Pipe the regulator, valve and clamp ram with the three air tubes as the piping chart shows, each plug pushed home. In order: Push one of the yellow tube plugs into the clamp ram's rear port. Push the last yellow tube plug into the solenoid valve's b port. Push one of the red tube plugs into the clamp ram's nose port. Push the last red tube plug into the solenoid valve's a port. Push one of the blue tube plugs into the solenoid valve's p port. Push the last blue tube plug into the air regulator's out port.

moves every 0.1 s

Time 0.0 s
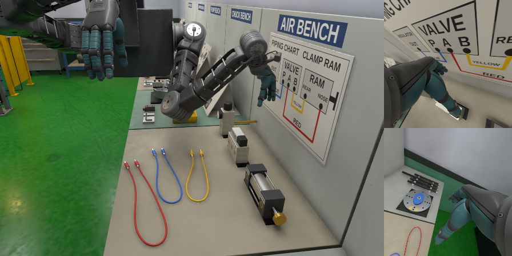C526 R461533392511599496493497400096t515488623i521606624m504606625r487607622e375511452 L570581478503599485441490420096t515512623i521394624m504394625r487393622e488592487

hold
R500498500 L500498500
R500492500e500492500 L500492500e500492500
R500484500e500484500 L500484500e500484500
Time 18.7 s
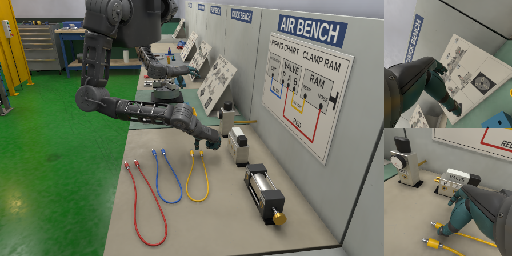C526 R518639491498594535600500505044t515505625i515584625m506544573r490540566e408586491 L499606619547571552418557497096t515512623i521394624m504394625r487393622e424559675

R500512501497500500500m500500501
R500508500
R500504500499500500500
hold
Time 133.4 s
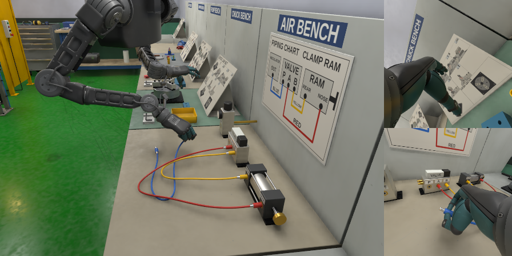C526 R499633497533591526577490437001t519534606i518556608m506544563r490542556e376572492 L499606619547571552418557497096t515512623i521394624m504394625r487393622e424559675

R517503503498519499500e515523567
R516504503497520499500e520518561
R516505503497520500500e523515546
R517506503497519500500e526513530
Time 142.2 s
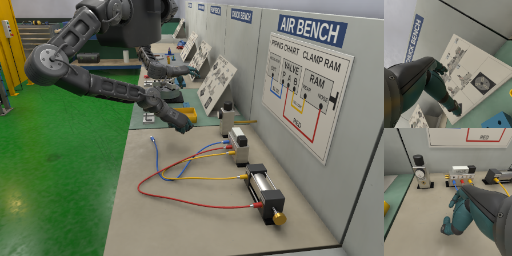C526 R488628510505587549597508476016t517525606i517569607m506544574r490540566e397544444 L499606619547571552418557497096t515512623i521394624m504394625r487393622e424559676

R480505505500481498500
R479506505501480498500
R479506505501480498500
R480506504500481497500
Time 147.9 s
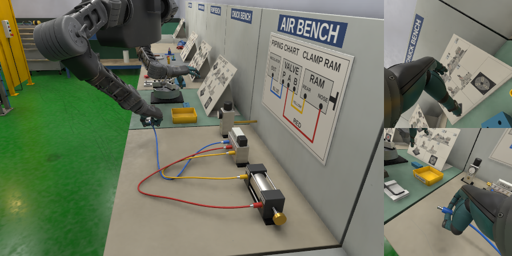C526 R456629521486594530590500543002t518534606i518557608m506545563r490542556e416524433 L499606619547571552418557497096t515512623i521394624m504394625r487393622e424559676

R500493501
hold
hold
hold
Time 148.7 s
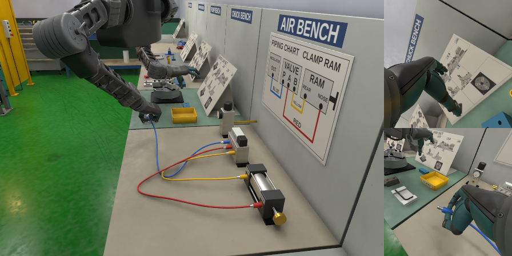C526 R453625526481591537587498549002t519534606i518557608m506545563r490543556e416523433 L499606619547571552418557497096t515512623i521394624m504394625r487393622e424559676

R486486520513491503500i502488493
R484484521514490503500
R483482520515489503500
R482481519515489503500i500486491
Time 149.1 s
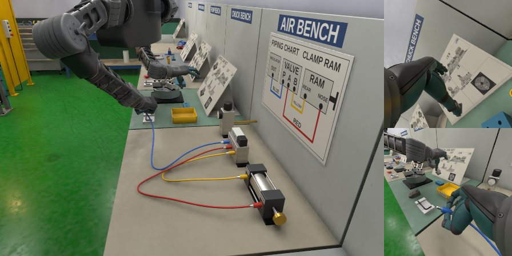C526 R446617536471581551579490561002t519534606i522557609m506545563r490543556e416523433 L499606619547571552418557497096t515512623i521394624m504394625r487393622e424559676

R481481515514490504500e494500500
R481484511511490505500t502510495i499487492e493502501
R482496503502492506500i501488493e501500500
R485509495494494506500e506499499
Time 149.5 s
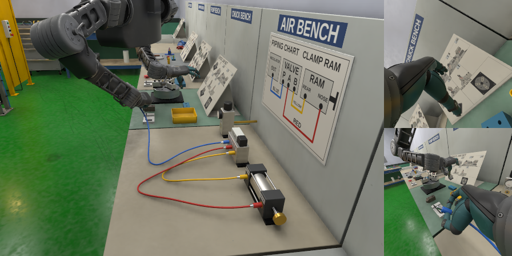C526 R437613539458573554571490569002t520534606i522557609m506545563r490543556e415523433 L499606619547571552418557497096t515512623i521394624m504394625r487393622e424559676

R489515489490496505500t501511494i499486491e505499500
R493518486488498504500t501510495i499487492e502500500
R497518486487500503500e501499499
R503517485487502501500t502511494i500486491e495502501
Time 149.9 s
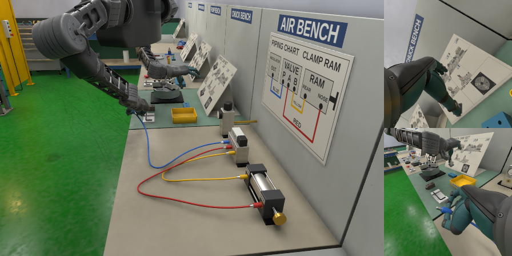C526 R434621532453579539570506571002t519534606i524557609m506545563r490543556e416523433 L499606619547571552418557497096t515512623i521394624m504394625r487393622e424559676

R508516484487505499500t503514493i499484489e487504503
R513515483487507497500t502511494i498486490r499501500e480505504
R520512484489510494500t502512494i501486491e479505505
R526509486491512491500
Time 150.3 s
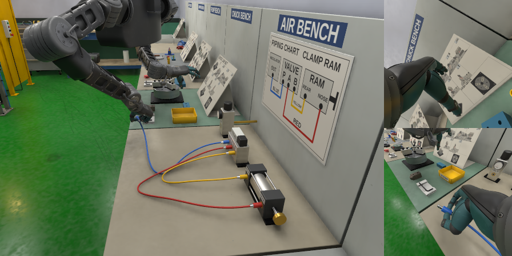C526 R442627525462588530579513560002t520534606i520557608m506545563r489543556e409525434 L499606619547571552418557497096t515512623i521394624m504394625r487393622e424559676

R530503491495513488500
R529497495499511488500t501515493i502484490
R524495496500509490500t501517491i503482488
R518497496499507492500
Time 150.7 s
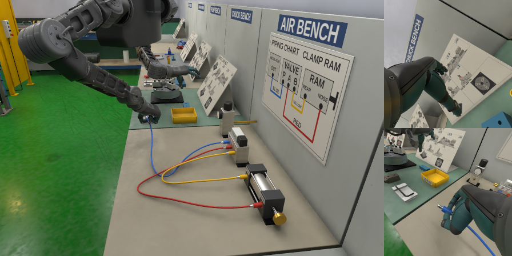C526 R454627523481593532588502547002t520534606i518557608m506545563r489544556e405526435 L499606619547571552418557497096t515512623i521394624m504394625r487393622e424559676

R510501495498505495500t501515492i503484490
R505502494497503498500t500510495i502489493m500500499
R503501495498502499500i502489494
hold
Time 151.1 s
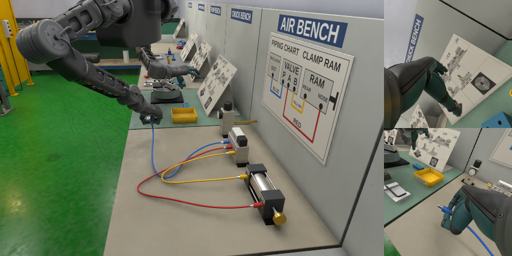C526 R456628521486594530590500543002t520534606i518557608m506545562r489544556e403527436 L499606619547571552418557497096t515512623i521394624m504394625r487393622e424559676

hold
hold
R502501501500502500500
R505501502500505500500
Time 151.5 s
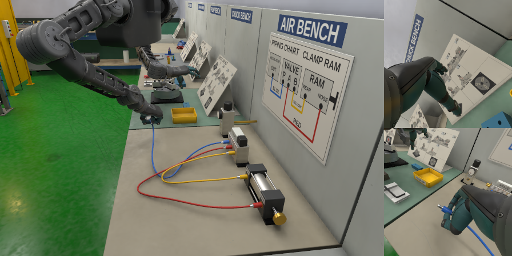C526 R457628522486594531591500541002t520534606i518557608m506545562r489544556e403527436 L499606619547571552418557497096t515512623i521394624m504394625r487393622e424559676

R508501503501509501500
R512501503501512501500
R516501504501515500500
R518501505502517500500
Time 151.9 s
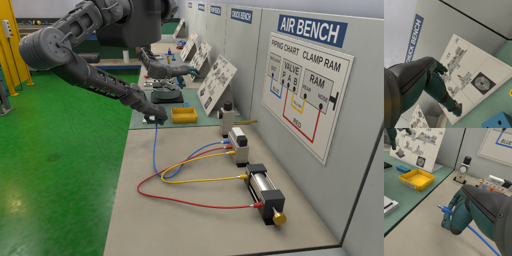C526 R463628524492594534597500523002t520534606i518557608m506545562r489544556e403532437 L499606619547571552418557497096t515512623i521394624m504394625r487393622e424559676

R518502506502519500500t500511495i503487492m500500501
R519502506502519500500t500509496i503488493
R519502506502519500500e506520505
R519502505502519500500i502488492e507521507
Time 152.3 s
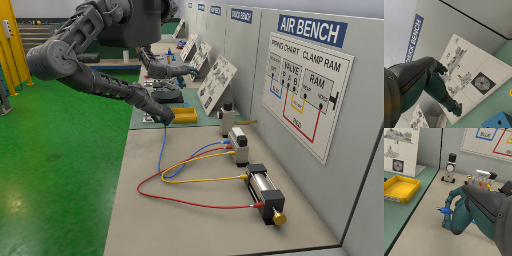C526 R471629526502592538600500495002t518534606i526556608m506545563r489544556e404540440 L499606619547571552418557497096t515512623i521394624m504394625r487393622e424559676

R519502505502519500500i496488492
R518502506502518500500
R518503507501518499500t503510495i495488492
R518503507500519499500
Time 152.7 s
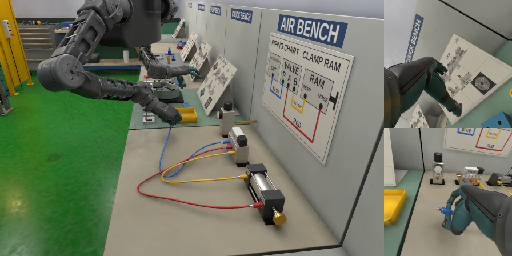C526 R480630529513591539595500468002t518534606i520557608m506545563r489544556e406550445 L499606619547571552418557497096t515512623i521394624m504394625r487393622e424559676

R518504507500519500500t503511494
R519504506500519500500t503514493i503485491
R519504506500519500500t502510495i503489493
R518505507500519500500t502512494i503486492
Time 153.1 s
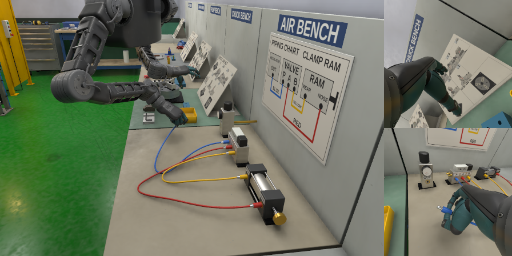C526 R488632531524591534582500443002t519534606i523557608m506545563r489544556e408563454 L499606619547571552418557497096t515512623i521394624m504394625r487393622e424559675

R519505507499518501500m500500499e513528526
R519505506499518501500i498485490e515527528
R520505506499519501500t502515492i502484489e514527531
R518506507499519501500t501511495i502488493e513526534
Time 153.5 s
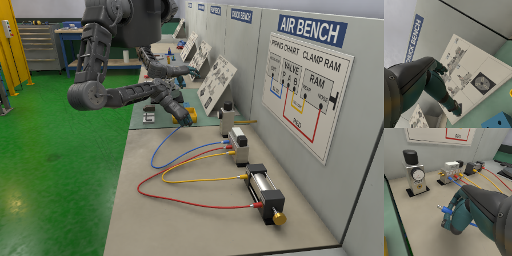C526 R497634534531592525563500422002t519534606i519557608m506545562r489544556e414575466 L499606619547571552418557497096t515512623i521394624m504394625r487393622e424559675

R518506507498519502500e514523535
R519507506498519502500t502513493i503485490m500500501e516521536
R520507506499519502500t502511494i500487491
R519507506499518502500t502510495i500488492
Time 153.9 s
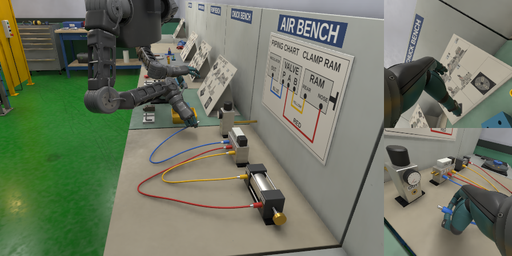C526 R505637536534593514539500408002t519534606i519557608m506545563r489544556e420584481 L499606619547571552418557497096t515512623i521394624m504394625r487393622e424559675

R519506506499518502500i502489493
R519506506499518502500i500488493
R517506506500516502500i497487492
R515505505500514502500i500488493
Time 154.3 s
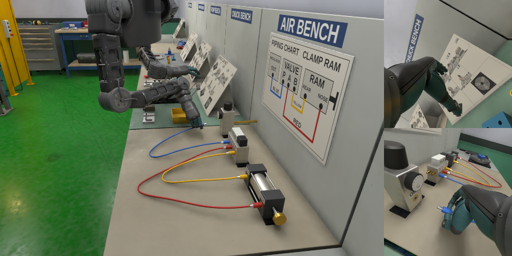C526 R512640539533594505515500401002t519534606i521557608m506545563r489544556e427589496 L499606619547571552418557497096t515512623i521394624m504394625r487393622e424559675

R511503503499510501500
R507502503500507501500i498487492
R503501501t503510495i494488491
R500501500500501500500t504510495i496487491
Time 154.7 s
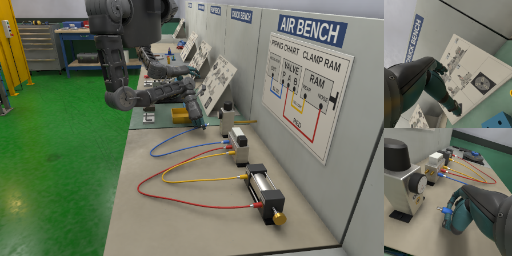C526 R515640540532595502506500400002t518534606i520557608m506545563r489544556e431589503 L499606619547571552418557497096t515512623i521394624m504394625r487393622e424559676

Ri500488492
R500500500
hold
hold
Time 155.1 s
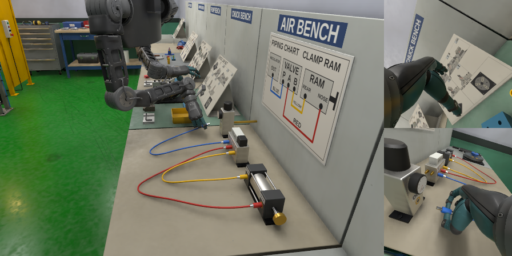C526 R515641539533594502507500400002t520534606i524557608m506545563r489544556e431589503 L499606619547571552418557497096t515512623i521394624m504394625r487393622e424559676

Ri497487491
hold
hold
R501500500i499488492
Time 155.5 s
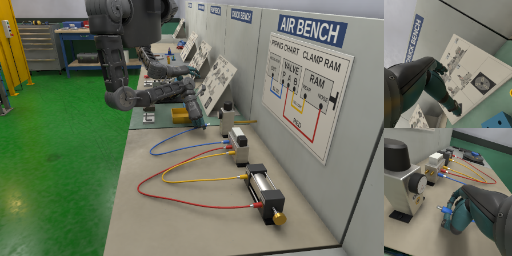C526 R515641539533594502507500400002t520534606i521557608m506545563r489544556e431589503 L499606619547571552418557497096t515512623i521394624m504394625r487393622e424559676

R508501500500502502500e511499504
R517502500500504504500e519499509
R523501501500504504500i498487491e522498513
R523501501500503503500e521497513
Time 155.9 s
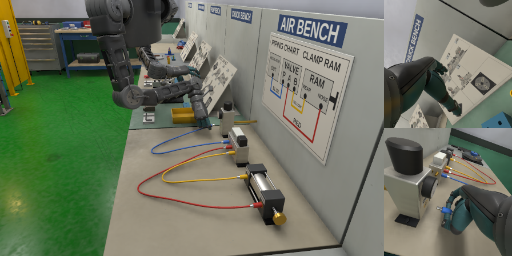C526 R522641540528596500502500400002t519534606i520557608m506545563r489544556e437589506 L499606619547571552418557497096t515512623i521394624m504394625r487393622e424559676

R518500500500502502500
R513500501t502510495i502489494
R509500501
R506500501
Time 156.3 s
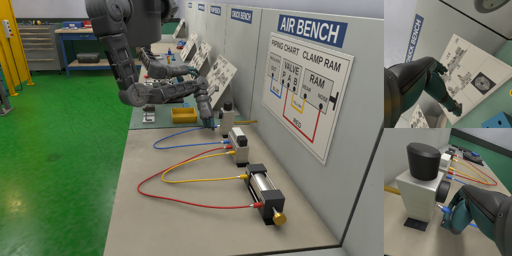C526 R527641540527596500501500400002t521533606i518557608m506545563r489544556e443588510 L499606619547571552418557497096t515512623i521394624m504394625r487393622e424559676

R505499501
R505500500
R505500500
Rt501511495i503488493
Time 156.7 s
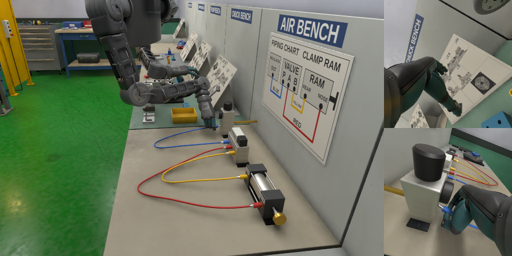C526 R529642540527596500501500400002t520534606i518557608m506545563r489544556e444587511 L499606619547571552418557497096t515512623i521394624m504394625r487393622e424559676

R504499500t501514493i503486491
Rt502516491i504484489
Rt502518490i504482488
Rt503520488i505480486
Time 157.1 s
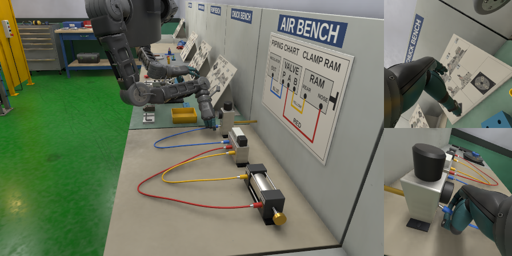C526 R529642540527596500501500400002t520534606i518557608m506545563r489544556e444587511 L499606619547571552418557497096t515512623i521394624m504394625r487393622e424559676

R504498501t502522487i505478484
R507498501500503499500
R509498501500505499500
R508497502501504500500
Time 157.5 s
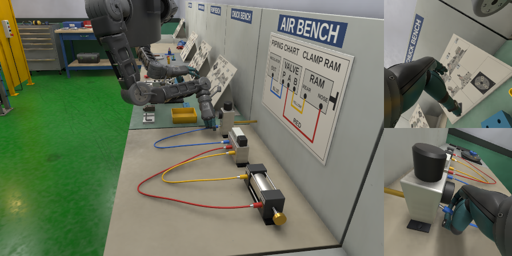C526 R529642540527596499497499400001t519535605i518557608m506545563r489544556e445587512 L499606619547571552418557497096t515512623i521394624m504394625r487393622e424559676

hold
hold
hold
R504497500500498499500
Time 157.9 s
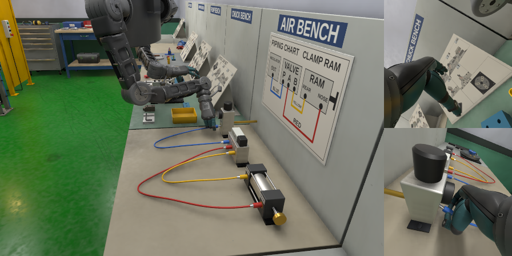C526 R529642540527596499495500400001t518535605i518557608m506545563r489544556e446587513 L499606619547571552418557497096t515512623i521394624m504394625r487393622e424559676

R500497499500497499500
R497498499500497500500
R495499500500497500500
R494500500t502517491i504481487m500500499
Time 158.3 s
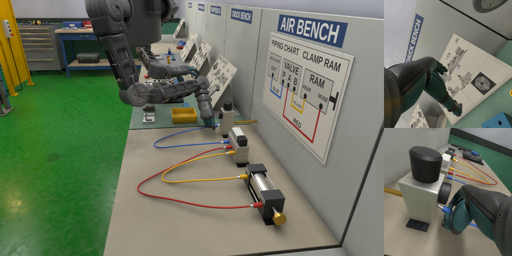C526 R528641540528596500500500400001t519535605i519557608m506545563r489544556e443588510 L499606619547571552418557497096t515512623i521394624m504394625r487393622e424559676

Rt501513494i503484490m500501498r500500499
R500500500t501509496i502488493
hold
Rm500500501
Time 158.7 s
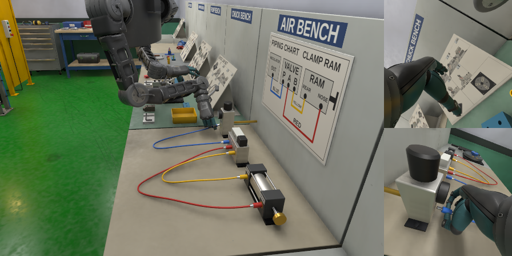C526 R527641540528596500500500400003t519534606i524557608m506546561r489544555e443588510 L499606619547571552418557497096t515512623i521394624m504394625r487393622e424559676

R500500500500497500500
R501501500499492500500i497487492r500500501
R501502499499489500500
R501503498500487500500e498499483
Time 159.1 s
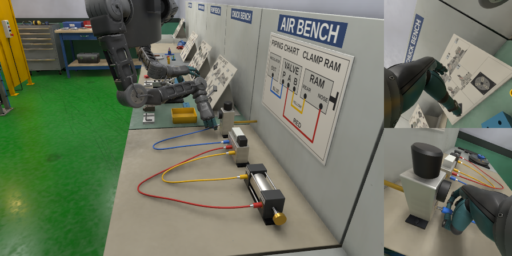C526 R528642540527596503512499401003t519534606i522557608m506546562r489544555e442588507 L499606619547571552418557497096t515512623i521394624m504394625r487393622e424559676

R501502499500489500500
R503501499500494500500
R504500501
R504500501
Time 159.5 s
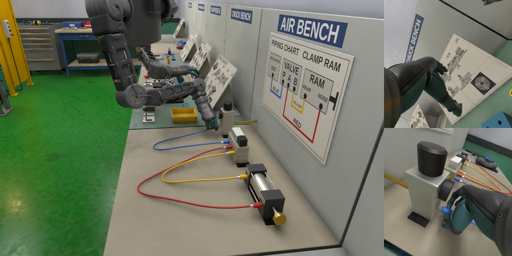C526 R529642540527596505520500402003t519534606i521557608m506546562r489544556e442587503 L499606619547571552418557497096t515512623i521394624m504394625r487393622e424559676

R504500500
R505499500t503512494i500486491m500499501
R506499501t504515492i501483488
Rt505517491i502482487
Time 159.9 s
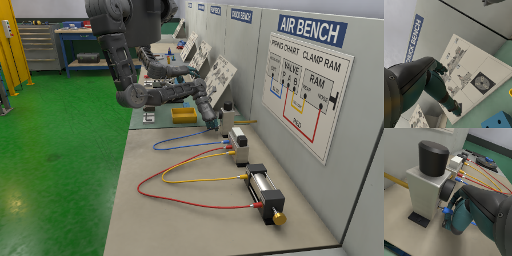C526 R529643540526596505520500402002t518534606i520557608m506545563r489544556e443587504 L499606619547571552418557497096t515512623i521394624m504394625r487393622e424559676

Rt505519489i503480486
Rt506521487i505479485
Rt505522486i505478484
R503498500
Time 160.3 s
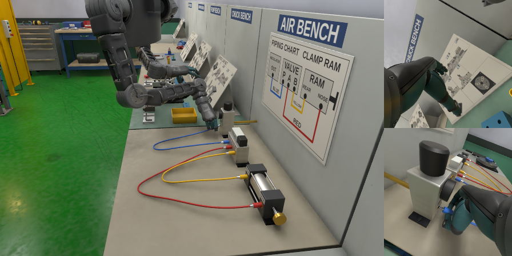C526 R529643540527596505520500402002t517534605i519557608m506545563r489544556e443587504 L499606619547571552418557497096t515512623i521394624m504394625r487393622e424559676

R501498500
R499499499
R497500499
R495500499t504521488i505479485
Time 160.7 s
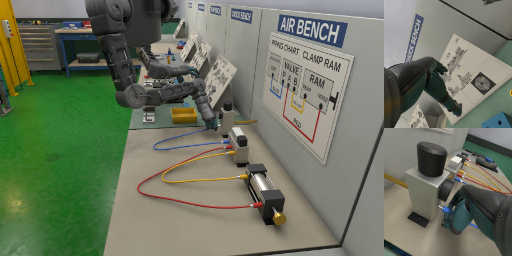C526 R529642540527596505520500402001t520534605i519557608m506545563r489544556e442588503 L499606619547571552418557497096t515512623i521394624m504394625r487393622e424559676

Rt503516491i504482488m500501499r500500499
Rt502512495i503486492m500501498
Rt501509497i502489494
Rt500509496
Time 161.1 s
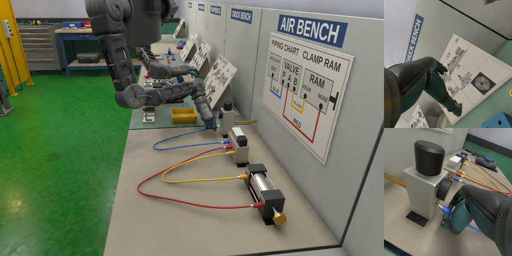C526 R528642540527596505520500402003t521533607i518557608m506546561r489544555e441588503 L499606619547571552418557497096t515512623i521394624m504394625r487393622e424559676

Rm500500501
hold
R501501500
R502502500
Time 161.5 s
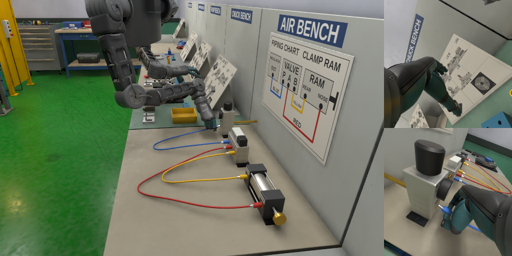C526 R528643540527596505520500402003t521533606i518557608m506546562r489544555e441588503 L499606619547571552418557497096t515512623i521394624m504394625r487393622e424559676

R503501500
R504500500
R504500500
R504500501
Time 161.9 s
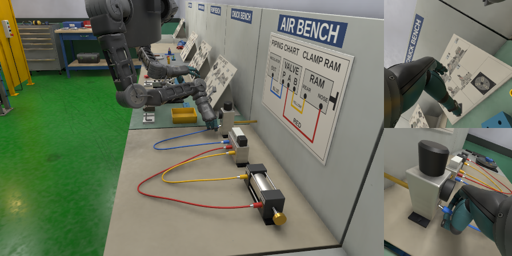C526 R529643540527596505520500402003t520533606i518557608m506546562r489544555e442587504 L499606619547571552418557497096t515512623i521394624m504394625r487393622e424559676

R504500501t500511494i503488492m500499500r500500501
R504500500t500514493i503485491
Rt501516491i504483489
Rt502518490i504482487
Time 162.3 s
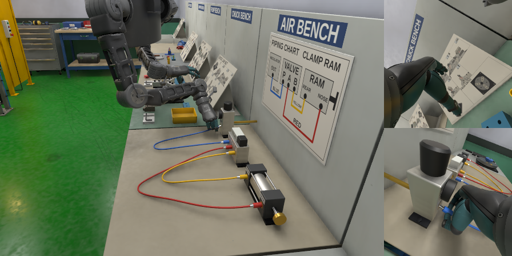C526 R530643540527596505520500402002t519534606i518557608m506545562r489544556e443587504 L499606619547571552418557497096t515512623i521394624m504394625r487393622e424559676

Rt503520488i505480485
Rt503522486i505478483
R504498501500502500500t503522487
R507498502501504500500i505478484
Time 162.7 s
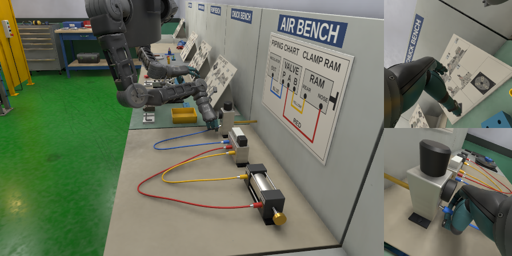C526 R530643540527596505518500402002t518534606i519557608m506545562r489544556e443587505 L499606619547571552418557497096t515512623i521394624m504394625r487393622e424559676

R509498502501507500500
R510497502500509499500
R512496502500510499500
R513496502500510499500
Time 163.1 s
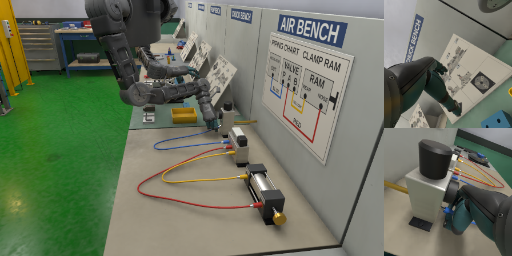C526 R531643540527596501505500400001t515535605i519557608m506545562r489544556e445587509 L498606619547571552418557497096t515512623i521394624m504394625r487393622e424559676

R514495503500509500500e516496511
R516495503500507500500t505521487e518495507
R516494503500505499500e517495504
R514495502500503499500e514495501
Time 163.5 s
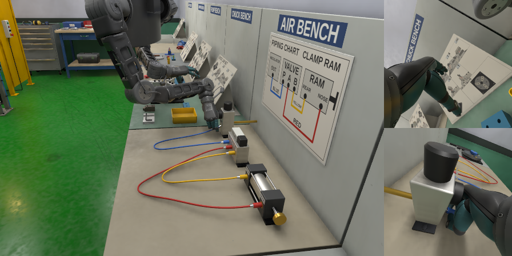C526 R533643540527596498495500400000t511537603i519557608m506545562r489544556e450586512 L499606619547571552418557497096t515512623i521394624m504394625r487393622e424559676

Re510496500
hold
hold
R511494502501499496500
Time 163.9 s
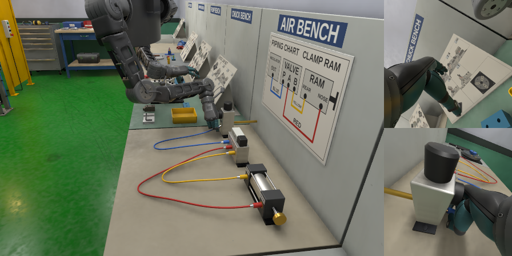C526 R533643540527596498495500400000t510537603i519557608m506545562r489544556e451585512 L498606619547571552418557497096t515512623i521394624m504394625r487393622e424559676

R511494502501498492500
R511495501501496492500
R511494501501494493500
R511494502501493496500
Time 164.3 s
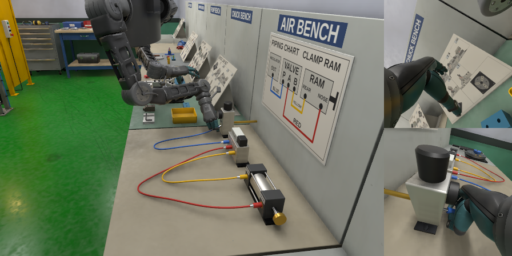C526 R533643540535593501500501400000t510538603i519557608m506545562r489544556e447586508 L498606619547571552418557497096t515512623i521394624m504394625r487393622e424559676

R511494502501493498500
hold
hold
hold
R512495503500501499500
